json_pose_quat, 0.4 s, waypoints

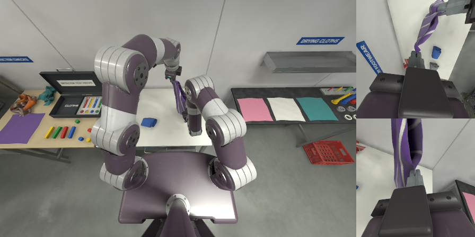R 492 -66 1114, 96 12 -25, 23 -85 47, 3. L 542 30 1281, 29 1 -96, -93 24 -28, 2. Base. Head 0 60. Camera 10 0 1762, 50 0 -87, 0 -100 0
{"right": {"position": [0.492, -0.066, 1.114], "rotation": [0.115, 0.752, 0.244, 0.602], "gripper": 0.003}, "left": {"position": [0.542, 0.030, 1.281], "rotation": [0.117, -0.609, 0.780, -0.087], "gripper": 0.002}, "base": [0.000, 0.000, 0.000], "head": [0.000, 1.048]}

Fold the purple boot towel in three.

{"right": {"position": [0.493, -0.069, 1.115], "rotation": [0.117, 0.748, 0.259, 0.599], "gripper": 0.000}, "left": {"position": [0.541, 0.030, 1.281], "rotation": [0.117, -0.610, 0.779, -0.086], "gripper": 0.003}}
